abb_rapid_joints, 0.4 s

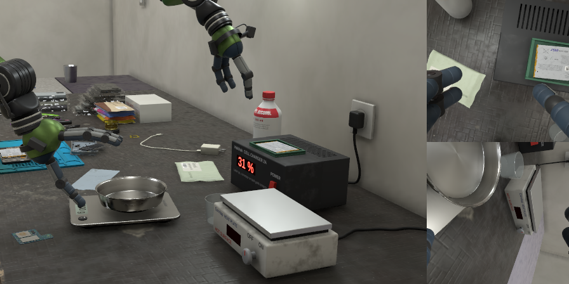R joints -7 4 67 6 -52 -16, 607 -118 120, 81 30 -50, 47 17 87, 126, tips 0 -75 146, 12 74 147, -12 74 147. L joints 0 37 47 13 -45 128, 768 247 244, 16 31 -94, 79 -61 -6, 71, tips 0 45 146, 12 -44 147, -12 -44 147. Torso joints 827. Camera 1222 -1068 461, -35 90 -24, 93 37 2
T_ROB_R: MoveAbsJ [-7.3,4.3,67.3,5.6,-52.1,-15.7], vmax, fine, tool0;
T_ROB_R: g_MoveTo 126.1;
T_ROB_R: Set_thumb [0.0,-74.9,145.6];
T_ROB_R: Set_index [11.5,73.7,146.7];
T_ROB_R: Set_middle [-11.5,73.7,146.7];
T_ROB_L: MoveAbsJ [0.0,37.2,46.7,12.9,-44.8,128.3], vmax, fine, tool0;
T_ROB_L: g_MoveTo 71.2;
T_ROB_L: Set_thumb [0.0,44.5,145.7];
T_ROB_L: Set_index [11.5,-43.5,146.5];
T_ROB_L: Set_middle [-11.5,-43.9,146.7];
Set_torso [826.6];

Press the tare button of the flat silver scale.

T_ROB_R: MoveAbsJ [-7.3,6.3,61.8,5.9,-48.5,-16.1], vmax, fine, tool0;
T_ROB_R: Set_thumb [0.0,-74.8,145.6];
T_ROB_R: Set_index [11.5,73.6,146.8];
T_ROB_R: Set_middle [-11.5,73.6,146.8];
T_ROB_L: g_MoveTo 71.5;
T_ROB_L: Set_thumb [0.0,44.8,145.7];
T_ROB_L: Set_index [11.5,-43.5,146.8];
T_ROB_L: Set_middle [-11.5,-44.3,146.8];
